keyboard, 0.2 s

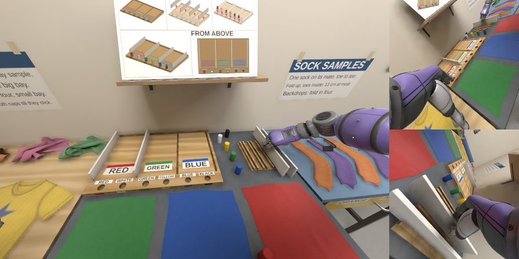R 355 427 454, -4 87 50, -100 0 -8, 3, tips 15 37 124, 23 55 125, 7 55 125, -10 41 57. L -407 291 39, 0 100 0, -38 0 -93, 96, tips 15 12 123, 21 -106 124, 4 -106 125, -13 -107 122. Base. Head -28 36. Camera 493, 0 59 81, 100 0 0

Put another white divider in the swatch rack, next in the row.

R> a4 r29 s1 x3
